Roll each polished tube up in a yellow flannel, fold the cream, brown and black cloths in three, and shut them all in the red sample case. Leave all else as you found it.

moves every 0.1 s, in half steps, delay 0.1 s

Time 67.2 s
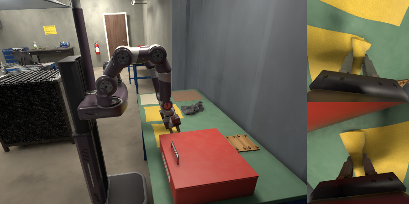C524 R525654470526597503404526487032e498530467 L521653500525597503596474513031e481535513

R498498501
hold
hold
R499498503500502500512 L499500503500500500512
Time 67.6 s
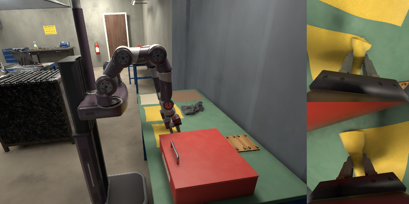C524 R525654470524597504404524487032e498530466 L521653500524597503596476513031e482535513

hold
L498498501
hold
hold
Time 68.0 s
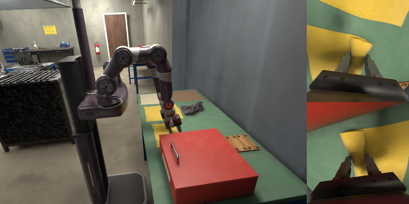C524 R525654470524597503404524487044e498530467 L521654500524597503596476513043e482535513

hold
R496488500499500503500 L496488501499500503500
R494478500499500507500 L494478502499500507500
R492472501499500509500 L493472503499500509500
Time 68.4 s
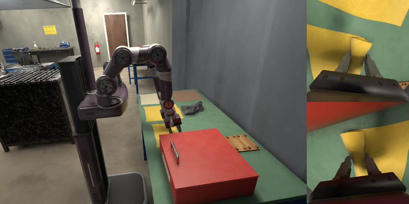C524 R525652470523597503403523487044e497529467 L521652500523597503596477513043e482534513

R492474501497500510500 L493474503500500511500
R496476501498500512500 L496476501499500513500
R499478503498498516500 L498478501497500514500
R501478502499500518500 L498480501498500516500
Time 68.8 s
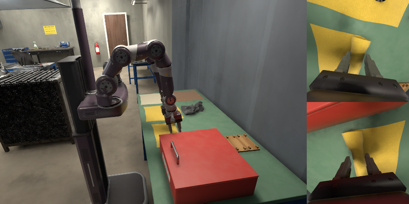C524 R524647470515599502402515487044e496524466 L520647500514599502598485514043e483529514

R501480502498500516500 L500480500498500516500
R499486503497500510500 L498486501498500512500
L498494501
hold
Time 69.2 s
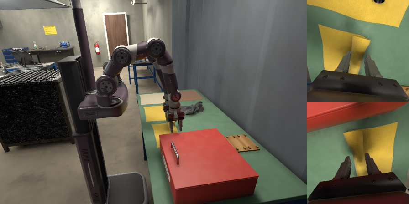C524 R524644470506600500401506487044e496522466 L521644500505600501599495514043e484528516

hold
R504500500501500502467 L503500501498500501467
R512500502500500504500 L510500503499500503500
R515500505500500504500 L514500503500500504500
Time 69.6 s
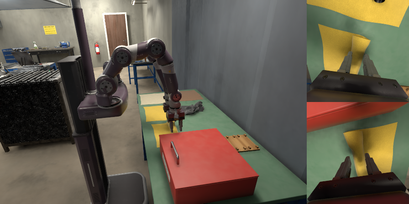C524 R525644470504600501401505487044e496522466 L521644500505600500599495514019e484529517

R515500505500500504500 L514502503500500504500
R512502504500500504500 L512502504500500504500
R510502503 L510502504500500504500
R507506501 L507506501
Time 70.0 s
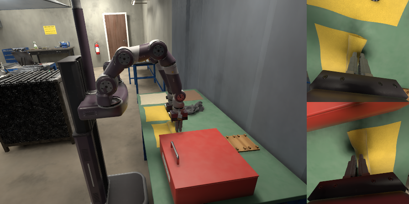C524 R529645470501600500401501487011e498524467 L524645500501600500599499514010e486531518

R501512502498500501500 L503512501
R498516501 L498516501
R496516501500500500500 L499514503
L499508503
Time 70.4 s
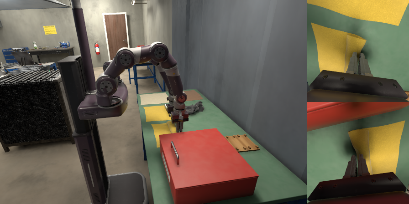C524 R529648470500600500401500487011e500527467 L525648500500600500599500514010e488534518

hold
L496502501
hold
L496502501
R494500500 L490502502
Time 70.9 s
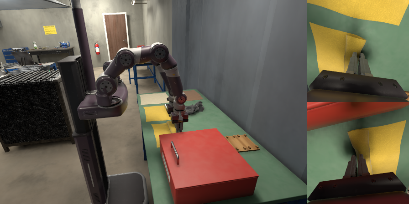C524 R529649470500600500401500487011e500528467 L525648500500600500599500514010e488535518

R487500499 L483500500
R482500499 L480500499
R480498499 L480500499
R480500499 L480500499
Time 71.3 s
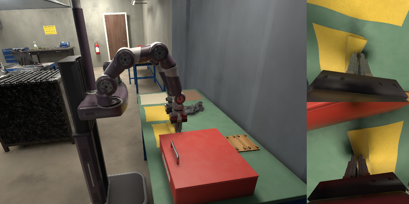C524 R527648470500600500401500487010e500527467 L523648500501600500599499514010e487534517

R480500499 L480502499
R480500499 L480502499
R482500499 L480502499
R482500499 L480502499
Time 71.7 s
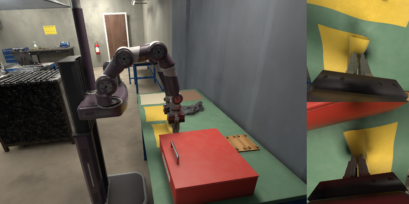C524 R523648470500600500401500487011e499526467 L520648500501600500599499514010e486532517

R482498499 L481500501
R480498499 L480500499
R480498499 L478500500
R482500499 L478500500
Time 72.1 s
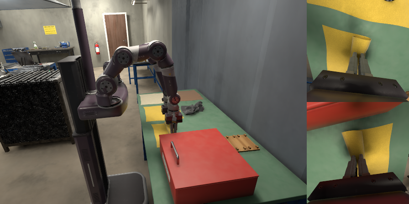C524 R520648469500600500401500487011e498525467 L516648499501600500599499514010e485531516

R482500499 L480500499
R480500499 L480500499
R482500499 L480502499
R482500499 L482502499
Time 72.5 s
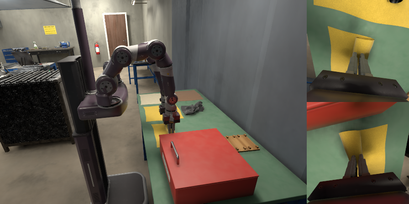C524 R517648469501600500401501487011e497524466 L513648499501600500599499514010e484530515

R482500499 L483500500
R489498500
hold
L496500501
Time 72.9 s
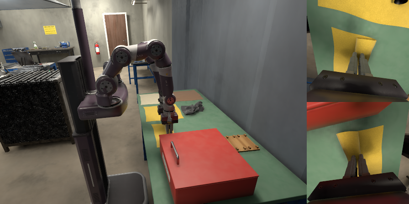C524 R514649468500600500401500487011e496524466 L510648499501600500599499514010e483529514

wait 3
R494500500 L494500500
R489500500 L489500500
R487500499 L487502499
R487502499 L487502499
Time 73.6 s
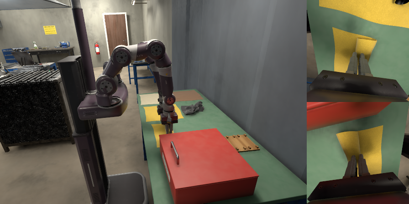C524 R513649468501600500401501487011e496524466 L509648498501600500599499514010e482529514

R487504499 L487504501
R487504501 L487504501
R487504501 L487504501
R489504500 L489504500
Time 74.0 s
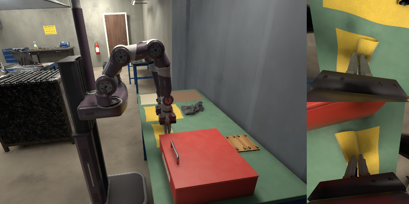C524 R511649468501600500401501487010e495524466 L507649498501600500599499514010e482528513

L494502500
R496500500
hold
hold
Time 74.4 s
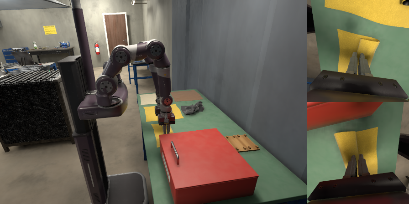C524 R510650468500600500401500487011e495524466 L506649498500600500599500514010e481529512

hold
R501484502 L501486502
R503472503 L503474501
R508474503 L507474501
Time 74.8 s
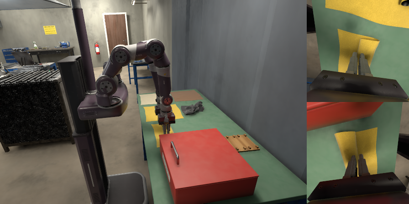C524 R510648468500600500401500487011e495523466 L506648498500600500599500514010e481528513

R512486504 L512484504
R517490504 L517490504
R517492504 L519492503
R519496505 L519496505
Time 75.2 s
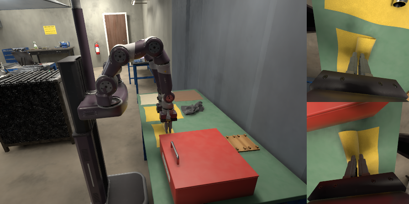C524 R513645468500600500401500487011e494520466 L509645498500600500599500514010e481526514

R521500504 L521500504
R524502506 L523502504
R521500504 L521502504
R514500503 L512500504
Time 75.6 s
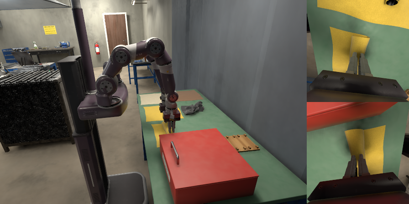C524 R518645469500600500401500487011e495522466 L514645499500600500599500514010e483527515

L503498503
hold
hold
R505500502 L505502502
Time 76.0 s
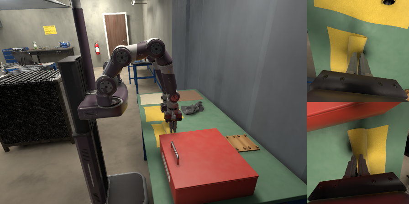C524 R519645469500600500401500487011e496522466 L515645499500600500599500514010e483528516

R512502504 L514504503
R517504504 L517506504
R515506505 L516504502
R510508503 L510506503
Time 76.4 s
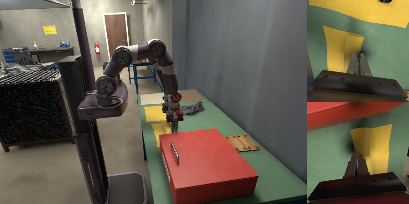C524 R522646469500600500401500487011e497523466 L518646500500600500599500514010e485530516

R503508501 L503508501
R501510502 L499510503
R501508502 L501510502
R499504503 L501506502
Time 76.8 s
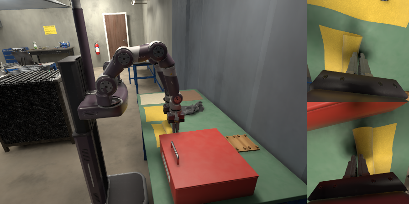C524 R524648470500600500401500487011e498526467 L519648500500600500599500514010e486532516

hold
hold
hold
R493498499 L492498501
R488498498 L487498501
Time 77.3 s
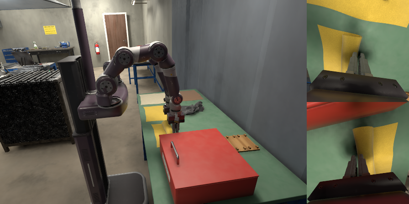C524 R524649470500600500401500487011e499526467 L520649500500600500599500514010e486533516

R487498499 L487498499
R486498501 L487496499
R485498500 L485496500
R482498499 L483498500
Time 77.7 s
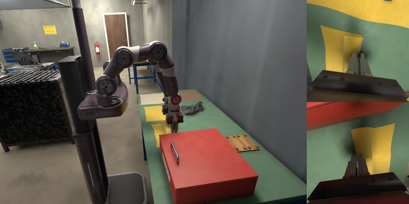C524 R521649469500600500401500487011e498526467 L517649499500600500599500514010e485532516

R482498499 L480500499
R482498499 L480500499
R482498499 L482500499
R482498499 L482500499
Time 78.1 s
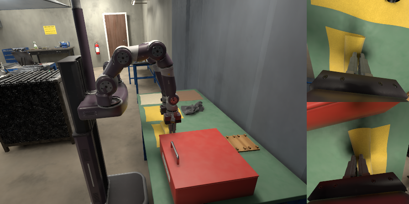C524 R518649469500600500401500487011e497525466 L514648499501600500599499514010e484530515

R482500499 L482500499
R480500499 L480500499
R480498499 L480500499
R482500499 L480500499
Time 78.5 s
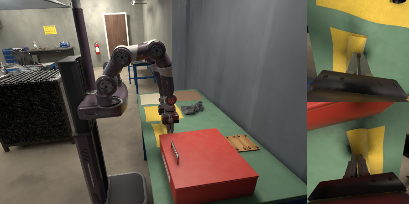C524 R515649468500600500401500487010e496524466 L511648498501600500599499514010e483529514

R482500499 L483502500
R482500499 L483502500
R483500500 L483500500
R483498500 L483500500
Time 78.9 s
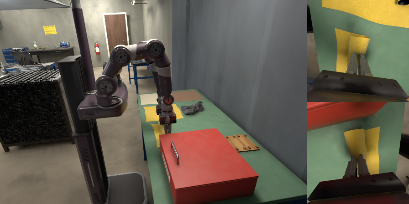C524 R511649468500600500401500487011e495523466 L507648498501600500599499514010e482528513

R487500501500500500497 L487500501
R494500500
hold
R498500501500500500505
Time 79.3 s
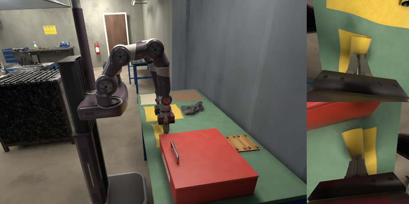C524 R509648468501600500401501487005e495523466 L505648498501600500599499514010e481528512

hold
R498500501
hold
hold
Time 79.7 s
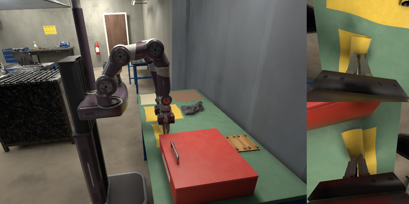C524 R509649468501600500401501487010e495523466 L505648498501600500599499514010e481528513

R494500500 L492502501
R489500500 L487502501
R487500499 L485502500
R487500499 L487502499
R487502499 L487502501
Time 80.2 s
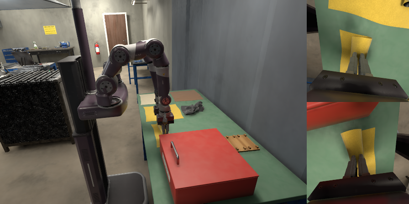C524 R508649467501600500401501487011e494523466 L504648498501600500599499514010e480527512

R487502499 L487504501
R487502499 L486504501
R487504499e491506499 L486504501e501502497
R489504500e492506501
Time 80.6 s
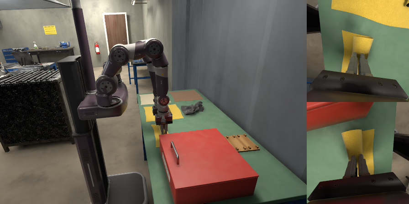C524 R506649467501600500401501487011e494523466 L502648497501600500599499514010e479527511

R492504501499500503500
hold
L496506501
hold
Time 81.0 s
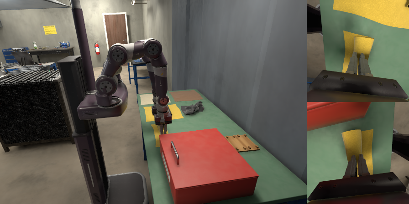C524 R505649467501600500401501487011e493523466 L501648497501600500599499514010e479526511

hold
hold
R498492501 L498492501
R503480501 L503480503
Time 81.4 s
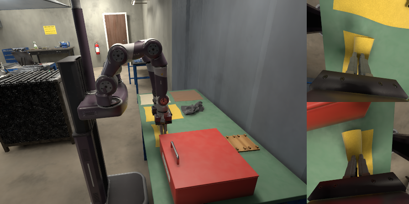C524 R505649467501600500401501487011e493523466 L501648497501600500599499514010e479526511

R514476503 L514476503
R524480506 L523480504
R526490505 L526490505
R522498506 L522500506
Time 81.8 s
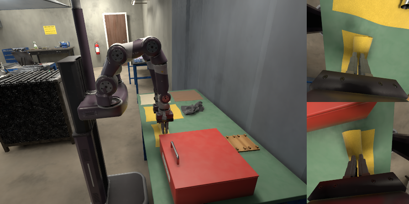C524 R508645467500600500401500487010e491520466 L504644498500600500599500514010e479524513

R519502505 L519502503
R517502504 L517502504
L510500503
hold
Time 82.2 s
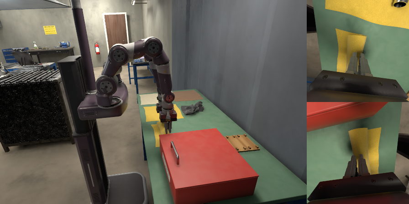C524 R513645468500600500401500487010e493521466 L509645498500600500599500514010e481526514

hold
hold
R501504502 L501504502
R503508503 L503508501
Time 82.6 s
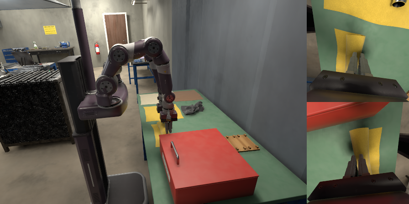C524 R513645468500600500401500487010e493521466 L509645498500600500599500514010e481526514

R503510501 L503512501
R500510500 L501512502
R498510501 L499510503
R498510501 L496508501
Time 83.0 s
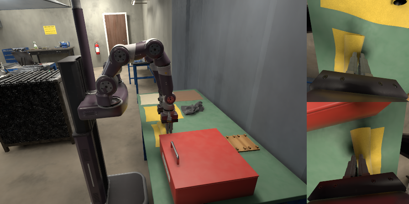C524 R514647468500600500401500487010e494523466 L510647498500600500599500514010e482528514

R492504501 L492504501
R487500501 L487500501
R485500500 L485500500
R482498499 L482500499
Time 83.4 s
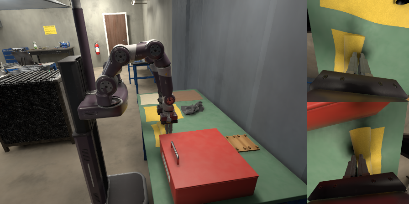C524 R513649468500600500401500487010e495524466 L509648498500600500599500514010e482529513

R480498499 L480498499
R480498499 L480498499
R480498499 L480500499
R480500497 L480500499
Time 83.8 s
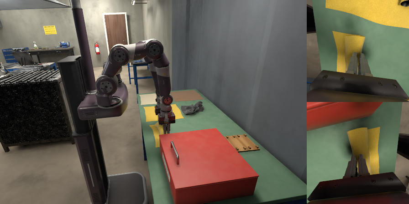C524 R510648468500600500401500487010e494523466 L505648498500600500599500514010e481528513

R480500497 L478500498
R478500498 L478500498
R478500498 L478502500
R480500497 L478502500
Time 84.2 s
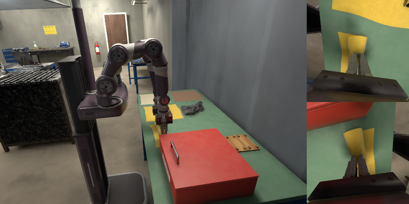C524 R505648467500600500401500487010e493522466 L502648497501600500599499514010e479526511

R480500499 L478500500
R480500499 L480500499
R478498500 L480500499
R478498498e486500497 L478500500e499500496
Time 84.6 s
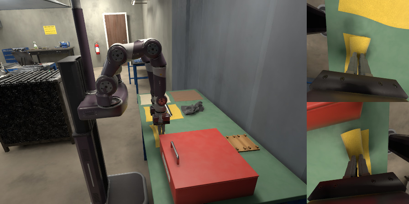C524 R502649467500600500401500487010e492522466 L498648497501600500599499514010e478526510

R480500499e484502498 L480500499e496496495
R484500498e486502497 L482500499e498502494
R487500499e488502498 L485502500e498502494
R487502499e488502498 L487502501e499500496
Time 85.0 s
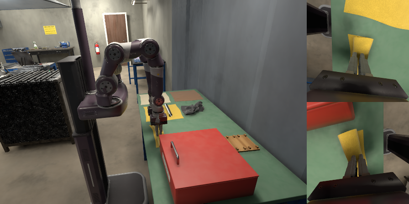C524 R498648466500600500401500487010e489522465 L494648496501600500599499514010e476525509

R487502499e488504498 L487504501e499500496
R487502501e488504498 L485504500e498502494
R487502501e489504500 L485504500e496502495
R489502500e491504499 L487506501e499504496
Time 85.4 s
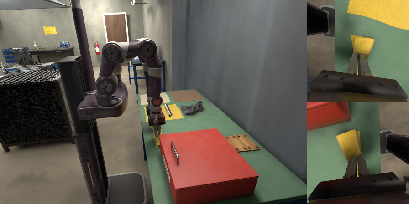C524 R495649466500600500401500487010e486522465 L492648496501600500599499514010e475524508

R491502499 L492504501e499504496
Re499502498 Le500504500
hold
hold
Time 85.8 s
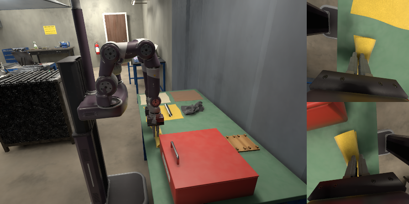C524 R494649465500600500401500487010e485523465 L490648496501600500599499514010e475524507

hold
R503484503 L501490504
R508472503e505474502 L506476504e500494506
R517472504e520474503 L517474504e502482516
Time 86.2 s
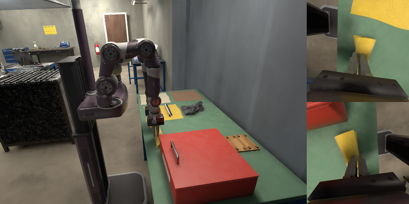C524 R494648466500600500401500487010e484522465 L490648496501600500599500514010e474524508

R526482505e532484504 L527480504e502494510
R535494506e536494505 L535492506e504500509
R535500507e535502506 L536498505e514510514
R522502506e521504504 L523500504e512508508
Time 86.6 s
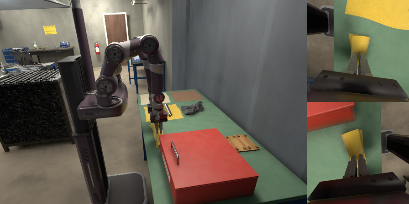C524 R499644466500600500401500487010e490518465 L496644497500600500599500514010e475522510

Re507502501 L506500504e505504502
R498498501 Le500502500
hold
hold
